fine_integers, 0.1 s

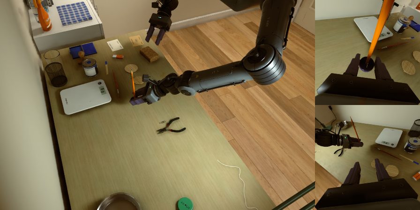R 400 -46 952, 65 50 -57, 60 -80 -1, 44. L 572 150 817, 67 -47 -57, -57 -82 0, 43. Base. Camera 774 869 1611, -26 -61 -75, -92 40 0
39957,-4589,95175,-24164,-8030,-12497,4355,57245,15034,81721,24450,-7698,12762,4334,0,0,0

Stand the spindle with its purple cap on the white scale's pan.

39809,-7156,95810,-25024,-7923,-11761,4355,60676,12755,81792,24662,-7338,12864,3962,3,1,1
